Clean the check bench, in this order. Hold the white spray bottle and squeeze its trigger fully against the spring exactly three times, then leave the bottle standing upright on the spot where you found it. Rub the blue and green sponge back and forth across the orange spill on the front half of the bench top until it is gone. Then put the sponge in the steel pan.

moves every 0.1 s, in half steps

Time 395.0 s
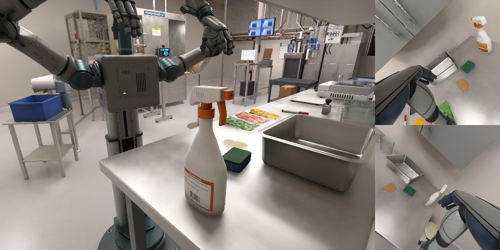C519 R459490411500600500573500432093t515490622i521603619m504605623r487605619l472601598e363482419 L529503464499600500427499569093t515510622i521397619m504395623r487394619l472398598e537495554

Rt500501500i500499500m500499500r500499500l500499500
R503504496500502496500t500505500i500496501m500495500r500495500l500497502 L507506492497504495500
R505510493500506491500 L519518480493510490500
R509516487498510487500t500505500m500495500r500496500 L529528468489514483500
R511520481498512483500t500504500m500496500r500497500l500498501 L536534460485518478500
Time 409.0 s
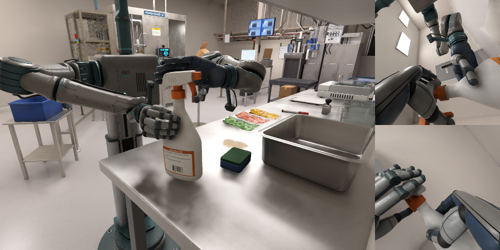C519 R497542369592507460462483409034t515516622i520564623m504565623r488565620l472563608e385518398 L499524372447517417583532453093t515510622i521397619m504396623r488398620l472400599e528514480

hold
Lt500499500
Li500503501m500504500r500504500l500503502
Lt500499500
Lm500504500r500504500l500503502
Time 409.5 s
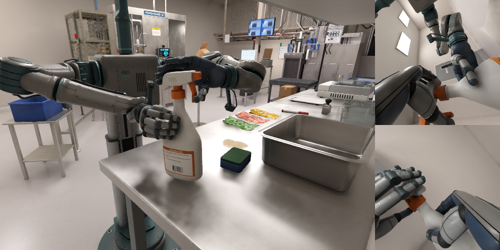C519 R497542369592507460462483409034t515516622i520564623m504565623r488565620l472563608e385518398 L499524372447517417582532453093t515510622i521400620m504400623r488401620l472403601e528514480

Li500502501m500504500r500504500l500504502
Lm500504500r500504500
Li500503501m500504500r500503500l500504502
Li500504501m500504499r500503500l500504502
Li500504501m500504499r500503500l500504502
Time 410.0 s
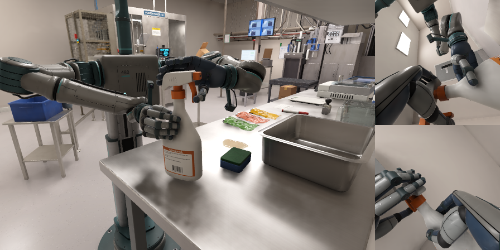C519 R497542369592507460462483409034t515516622i520564623m504565623r488565620l472563608e385518398 L499524372447517417582532453090t515510622i521404621m504406623r488406620l472409604e528514480

Li500499500m500505500r500503500l500504502
Lm500506500r500503500l500504501
Lm500506500r500503500l500504501
Lt500490502i500504501m500502500l500498499
Lt501474502i500512502m500505500l500497499
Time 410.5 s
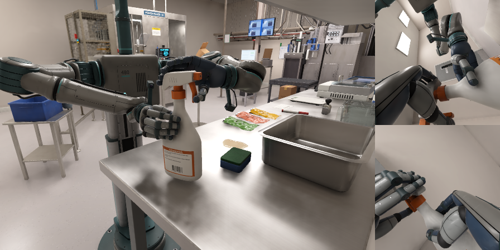C519 R497542369592507460462483409034t515516622i520564623m504565623r488565620l472563608e385518398 L499524372447517417582532453087t515509622i521404621m504409623r488410620l472412604e528514480

Lt502459500i500519502m500510499
Lt501458499i499519502m500513499
Lt498463495i500522501m501518498r500504500l500503501
Rt504540484m500491497 Lt496467495i500523501m501520498r500506500l500505502
hold
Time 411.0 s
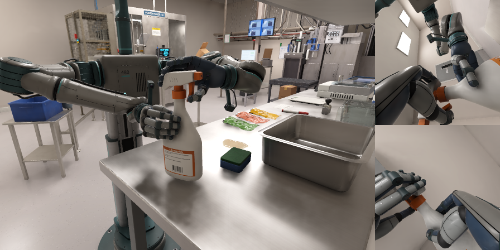C519 R498542369592507461462482409034t515516622i520564623m503566623r488565620l472564608e385518398 L498524372446517417582532453071t519498623i521411623m504413623r488415620l472414605e528514480

Lt495465495i500521501m501517498
Lt496472498i500515501m501512499
Lt498490500i500505500m500504499r500499500l500499500
Lt500501500i500499500m500499500r500498500l500498499
Lt500502501i500497500m500497500r500496500l500496499
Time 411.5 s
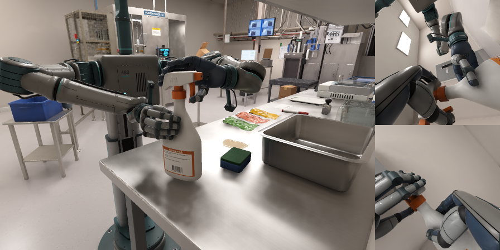C519 R498542369592507461462482409034t515516622i520565623m503566623r487565620l472564608e385518398 L499524372447517417582532453081t518504623i521407622m504410623r488414620l472414605e528515480

Lt500502500i500497499m500496500r500495500l500495498
Lt499502500i500490497m500486500r500484500l500491497
Lt499502500i500490497m500485499
Li500492497m500491499l500493497
Lt499501500i500499500m500499500l499494497
